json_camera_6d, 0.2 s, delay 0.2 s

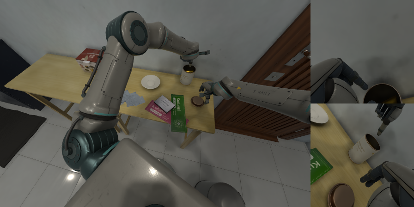R 286 -45 651, 11 54 84, -3 -84 54, 78, tips 15 1 122, 24 94 122, 6 94 123, -8 31 78, -18 32 70. L 224 -271 731, 25 40 88, 3 91 -42, 5, tips 21 -27 122, 21 -67 123, 5 -29 74, -8 -26 67, -19 -28 67. Camera 1371, 0 -54 -84
{"right": {"position": [0.286, -0.045, 0.651], "rotation": [-0.993, 0.088, 0.079, -0.031, -0.840, 0.542], "gripper": 0.078, "thumb": [0.015, 0.001, 0.122], "index": [0.024, 0.094, 0.122], "middle": [0.006, 0.094, 0.123], "ring": [-0.008, 0.031, 0.078], "little": [-0.018, 0.032, 0.070]}, "left": {"position": [0.224, -0.271, 0.731], "rotation": [0.967, -0.137, -0.215, 0.035, 0.907, -0.421], "gripper": 0.005, "thumb": [0.021, -0.027, 0.122], "index": [0.021, -0.067, 0.123], "middle": [0.005, -0.029, 0.074], "ring": [-0.008, -0.026, 0.067], "little": [-0.019, -0.028, 0.067]}}

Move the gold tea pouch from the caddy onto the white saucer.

{"right": {"position": [0.286, -0.045, 0.651], "rotation": [-0.993, 0.088, 0.078, -0.032, -0.840, 0.542], "gripper": 0.078, "thumb": [0.015, 0.001, 0.122], "index": [0.024, 0.094, 0.123], "middle": [0.006, 0.094, 0.123], "ring": [-0.008, 0.031, 0.077], "little": [-0.018, 0.032, 0.071]}, "left": {"position": [0.240, -0.276, 0.743], "rotation": [0.994, 0.076, -0.083, -0.106, 0.876, -0.470], "gripper": 0.005, "thumb": [0.020, -0.028, 0.122], "index": [0.021, -0.066, 0.123], "middle": [0.005, -0.029, 0.074], "ring": [-0.009, -0.026, 0.068], "little": [-0.017, -0.029, 0.065]}}
